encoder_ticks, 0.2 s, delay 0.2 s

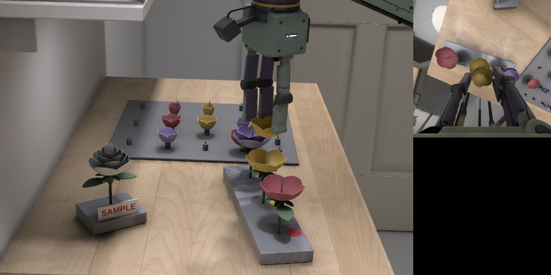R joints -84 109 67 98 66 109 -49, 621 233 1005, 0 -1 -100, 46 -89 1, 45. Torso joints 574. Base. Camera 702 1134 1327, 0 -93 -37, -100 -1 3
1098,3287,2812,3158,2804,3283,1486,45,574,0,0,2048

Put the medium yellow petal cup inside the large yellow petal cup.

1091,3279,2822,3167,2819,3275,1489,43,574,0,0,2048
